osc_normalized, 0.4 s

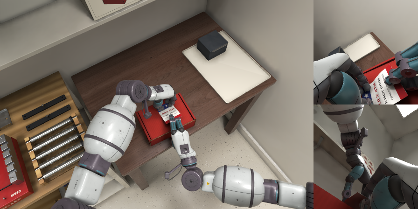R 584 -136 860, 91 -31 -27, 26 -9 96, 0, tips 22 47 152, 25 69 154, 9 56 79. L 665 -150 847, -2 -6 -100, -6 100 -6, 18, tips 21 -39 153, 30 -77 155, 6 -77 154. Base. Camera 263 86 1754, 42 -20 -89, -51 -86 -5

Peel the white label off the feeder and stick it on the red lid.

[0.000, 0.000, 0.000, 0.000, 0.000, 0.000, 0.80, -0.004, -0.058, 0.007, -0.006, 0.035, 0.001, 0.000, -0.006, 0.053, 0.000, 0.000, 0.000, 0.000, 0.000, 0.000, 0.68, 0.000, 0.000, 0.000, 0.000, 0.000, 0.000, 0.000, 0.000, 0.000, 0.000, 0.000, 0.000]
